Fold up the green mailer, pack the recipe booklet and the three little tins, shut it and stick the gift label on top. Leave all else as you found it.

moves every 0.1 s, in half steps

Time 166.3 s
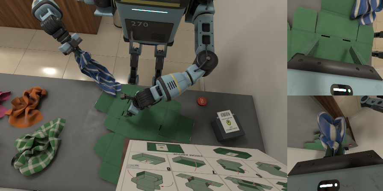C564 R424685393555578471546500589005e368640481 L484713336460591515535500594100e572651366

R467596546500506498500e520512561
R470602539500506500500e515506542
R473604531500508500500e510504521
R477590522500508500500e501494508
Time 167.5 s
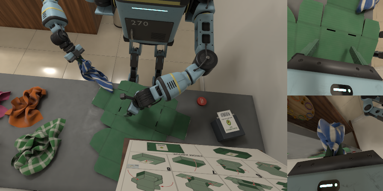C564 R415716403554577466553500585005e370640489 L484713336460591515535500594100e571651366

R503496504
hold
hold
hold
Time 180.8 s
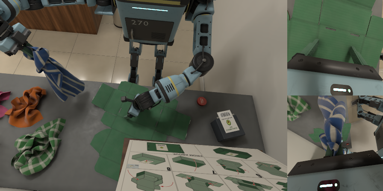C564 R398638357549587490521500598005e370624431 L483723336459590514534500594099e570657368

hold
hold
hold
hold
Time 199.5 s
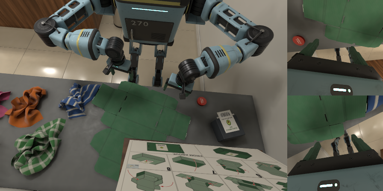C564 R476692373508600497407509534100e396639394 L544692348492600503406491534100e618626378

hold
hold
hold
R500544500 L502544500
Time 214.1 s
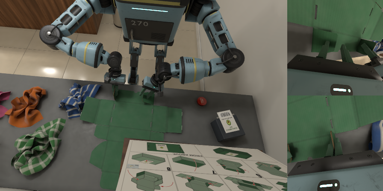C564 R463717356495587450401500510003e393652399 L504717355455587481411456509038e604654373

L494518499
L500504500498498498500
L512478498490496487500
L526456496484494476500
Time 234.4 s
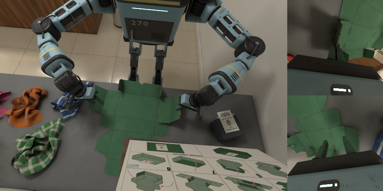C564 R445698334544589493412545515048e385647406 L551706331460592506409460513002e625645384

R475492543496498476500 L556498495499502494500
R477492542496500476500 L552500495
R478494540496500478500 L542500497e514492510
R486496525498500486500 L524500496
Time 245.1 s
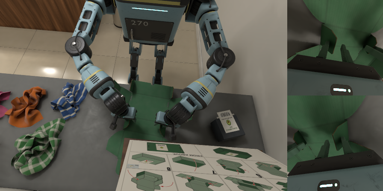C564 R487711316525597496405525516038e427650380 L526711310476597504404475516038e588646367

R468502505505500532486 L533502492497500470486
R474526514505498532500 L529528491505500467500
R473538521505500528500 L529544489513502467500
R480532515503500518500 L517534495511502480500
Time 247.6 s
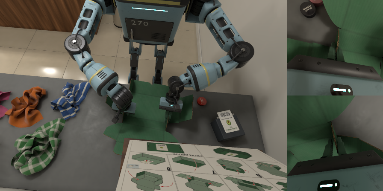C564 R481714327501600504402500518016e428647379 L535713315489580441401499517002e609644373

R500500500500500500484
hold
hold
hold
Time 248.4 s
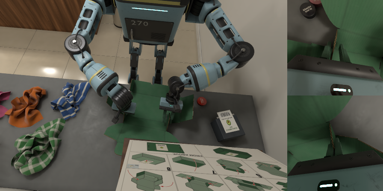C564 R481714327500600504402500518003e428647379 L535713315489580441401499517026e609644373

L500500500500500500520
L505476517494500501500e515486506
L513444540488500502500e535474514
L517438564484500503500e546478523
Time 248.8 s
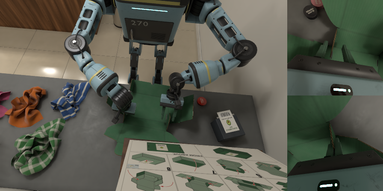C564 R481714327501600505402500518003e428647379 L536707319489577437401500517046e613641375

L520458582484500503500e547494527
L521482590486500502500e541510526
L519500592486500502500e533522525
R500500498 L517514592484500503500e524534522
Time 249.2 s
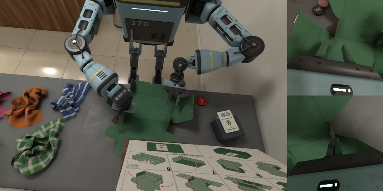C564 R481714327501600504402500518003e428647379 L541702338487570429401500517046e622643380

L517522590484500503500e517542519
L513544581484500501500e507558515
L509560565484500503470e494566515
L501556544490502502500
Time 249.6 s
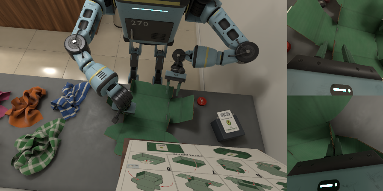C564 R481713327501600504402500518003e428647379 L544711355486560421402500517043e624654384

L496540525
L493520509498500500500
hold
hold
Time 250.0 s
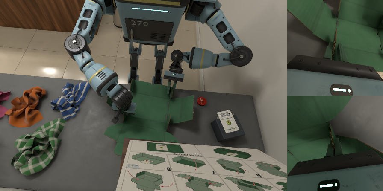C564 R481714327501600504402500518003e428647379 L543716358486558420402500518016e622659385

L500500500500500500484
hold
hold
hold
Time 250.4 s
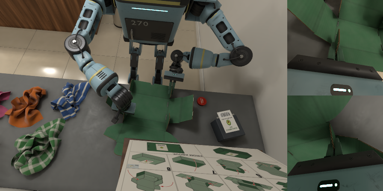C564 R480714326500600504402499518003e428647379 L543716358486558420402500517003e622659385

L498500498
L497500494512500498500
L496498490526500496500
L498498488534500494500e502458486
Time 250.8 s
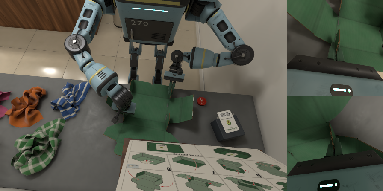C564 R480714326500600504402499518003e428647379 L543716358487566426402501517002e622656384

L498500488536500494500e497456484
L498500488536500494500e496458487
L498502488536500494500
L498502488536500494500
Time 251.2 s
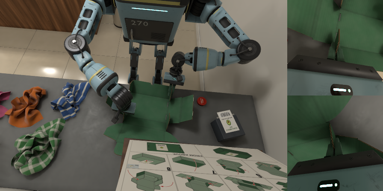C564 R480714326500600504402499518003e428647379 L543715355490583445402500518002e622647381

L498504488537500494500
R503500504488500502500 L498504488537500492500
R503500508474500504500 L498506490535500492500
R504502512464498506500 L498506490536498494500
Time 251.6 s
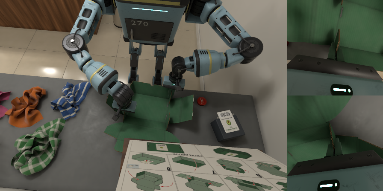C564 R481714327498600495402499518003e425646380 L542715353495595470402500518003e619642378

R504502512464498506500 L498508490536498494500e473486482
R504502512464498506500 L498508490535500492500
R504504512464498506500 L498508490535500492500
R504504512463498506500 L498510490535498492500
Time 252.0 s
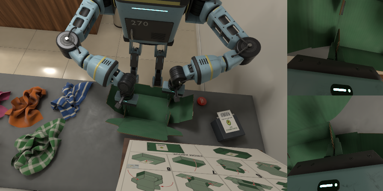C564 R481715330494595468402500518003e418645382 L542716351499600496402500518002e613640375

R502506512464498506500 L498510490535498492500
R502506512464498506500 L498510490535500492500
R504508510463498506500 L498510490535500492500
R504510510463500508500 L499508492523500494500
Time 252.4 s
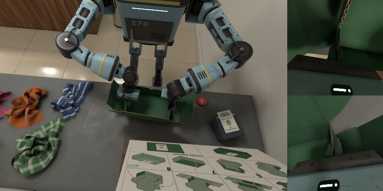C564 R482716332490582444402500518003e417647383 L541717349504597523402500518002e605642371

R504512510465500508500 L499506496510500496500
R503510508474498504500
hold
hold
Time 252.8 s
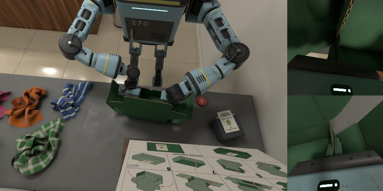C564 R482717333487572432402500519003e418650383 L541717348505596527402500518002e603643371

L500504500500500500520
hold
L502502500500500498500
hold
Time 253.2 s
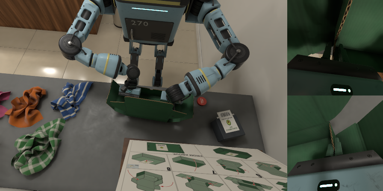C564 R482717334488572432402500517003e418650383 L541718348505596527402500518022e603644371

L500496498
L502466498
L503424495498500502500e516456501
L521408480493498505500
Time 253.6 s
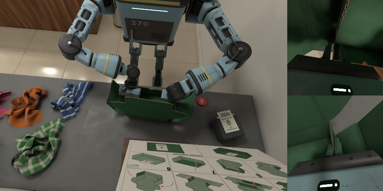C564 R482717334488572432402500517003e418650383 L541710348505596526402500518022e604639371

L542418461488496510500
L560434445484498513500
L569444438482498515500
L575456439482498515500
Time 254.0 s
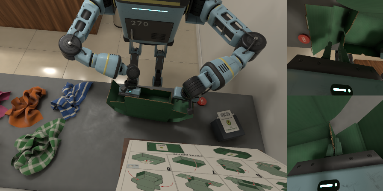C564 R482717334488572432402500517003e418651383 L553695337495599515402493516022e616632376

L582468442482498513500e555488538
L587492449482496513500e556498541
L586518457482496513500e554512544
L559556474484498513500e543530538
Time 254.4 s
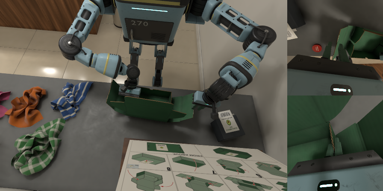C564 R482717334488572432402500517003e418650383 L571693326485599502402485516022e628632385

L518584485482498515520e527538526
L475572498487498518500
L444528505494498523532
L428492508499498529500
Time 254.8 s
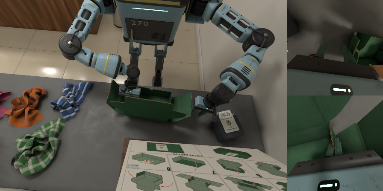C564 R482717334488572432402500517003e418650383 L569705325472596493405473516056e632639389

L428478508501498532510
L424482509502498534500
L413492512502498534500
L407506515500498526500e484518487
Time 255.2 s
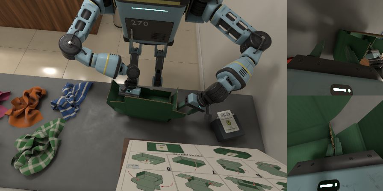C564 R482717334488572432402500517003e418650383 L552702327449586493414451514066e631643388

L408516517499498516500e474514478
L422520517495498505500
L440518516491496495495
L463526512489496484500
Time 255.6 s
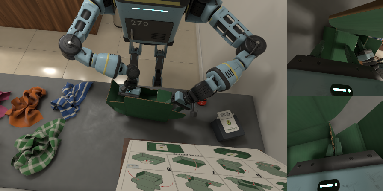C564 R482717334488572432402500518003e418650383 L536705330445583489417447514060e626645384

L487528508488496474496
L501528504485496468500
L507528503485494468492
L511524502483496468500e474484480
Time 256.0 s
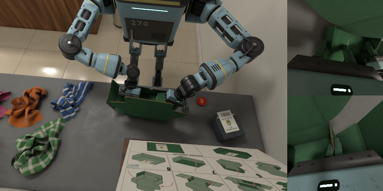C564 R482717334488572432402500517003e418650383 L534710332464591478407467516048e621643380

L509522503485498468500
L508514499490498477500
L506506499496498490500
hold
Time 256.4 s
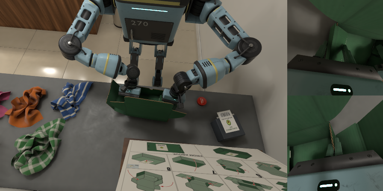C564 R482717334488572432402500517003e418651383 L535713332478593470403482516049e616641377

hold
L518512497494500487500
L530522495486500476476
L519524491478498477500
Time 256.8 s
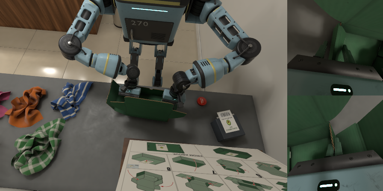C564 R482717334488572432401500517003e418651383 L539716332486593466402492517042e616641376

L500522488475498486500
L503520491484498490480
hold
L507516495
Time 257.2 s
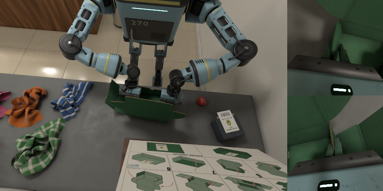C564 R483717334488572432401501517003e418651383 L538717331491589455401498517024e613643375

L507528495
L507540495
L507552495
L508560497
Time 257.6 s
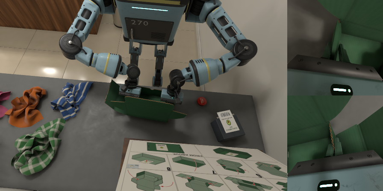C564 R483717334488572432402501517003e418651383 L538717331491588453401498516024e613644375

L508540497e489510496
L506508499e495492497
L500500500e497492496
hold
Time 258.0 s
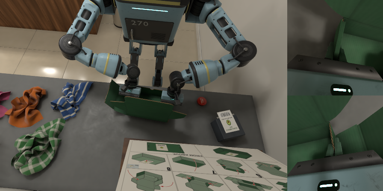C564 R483717334488572432402501517003e418651383 L539720330492589454401500516011e613644375

hold
hold
L496500501502500500496
L496500501502500500504
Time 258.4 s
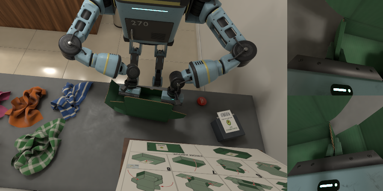C564 R482717334488572432402501517003e418651383 L539719330492589454401500516009e613644375

hold
hold
L494508501
L496520501
L496530501
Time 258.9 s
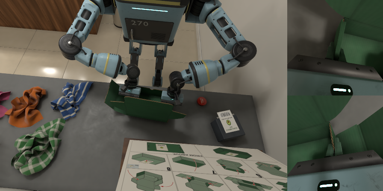C564 R482717334488572432402500517003e418651383 L539720330492589454401500516010e613644375

L496540501
L496530501
L496504501
L496492501
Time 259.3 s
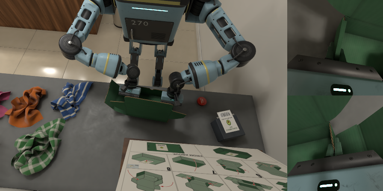C564 R482717334488572431402500517003e418651383 L539721330493589456401500516010e613645375

L496490499
hold
hold
hold
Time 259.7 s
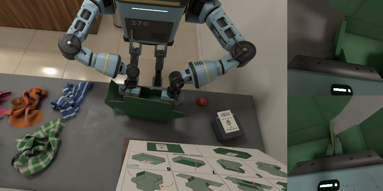C564 R482717334489572431402501517003e417651383 L539720330493589456401501516009e613645375

L496510499
L496522499e494508499
L496530499e492512499
L498536500e491518497
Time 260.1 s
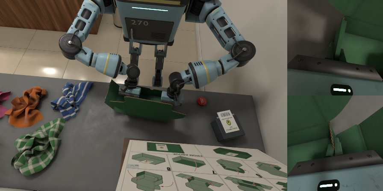C564 R482717334488572432402500518003e418650383 L539721330493589456401500516010e612645375

L500542500497500496500
L502544500497500492500
L504542497494500489500
L508542497494500487500
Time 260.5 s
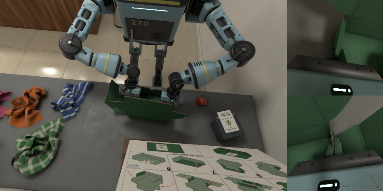C564 R482717334488572431402500518003e418651383 L539721330494590456402502517010e612645374

L508542497493498485500
L510542496493498485510
L510542496493496485506
L510542496494496487500
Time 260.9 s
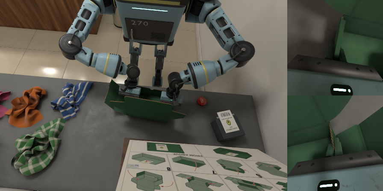C564 R482717334488572431402500518003e418651383 L539721330495590456402504519011e611644374

hold
hold
hold
hold
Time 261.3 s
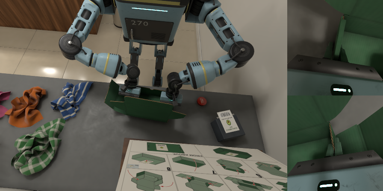C564 R482717334488572431402500518003e418651383 L540722330499590456402507518017e610644374

hold
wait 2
R499508494496500503520 L503528495
R499500494 L504518497
R497464496498500500500 L503516495
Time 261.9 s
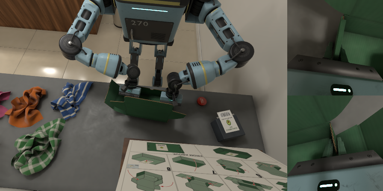C564 R482717334488572431402500517023e418651383 L540721330499590457402508518017e610644373

R493422497502500498500
R483404507513498494500
R468412517526498488500
R454424526534498484500
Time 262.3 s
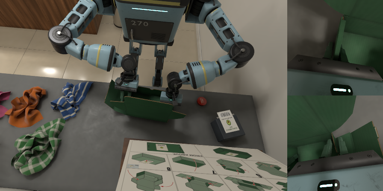C564 R479698336492578438401503516023e409639385 L540721330499590456402508518017e610644373

R442432532536496482500e419444550
R428448530536496482500
R417466526536496484500
R412504519536496484500
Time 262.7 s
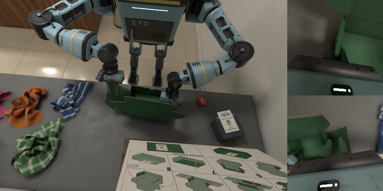C564 R464686343505591460402512515023e392630397 L540721330499589455402508518017e610644374

R418534509534496482500
R454570506536496482500
R493590505532496483520
R516576499517498481500
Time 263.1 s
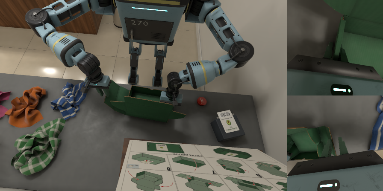C564 R454699345518597483404521516025e386637403 L540721330499589455402508518017e610644374

R523542492500500476536
R538508488491502473500
R558488484489502469513e500512500
R578486483491502469500e511514490
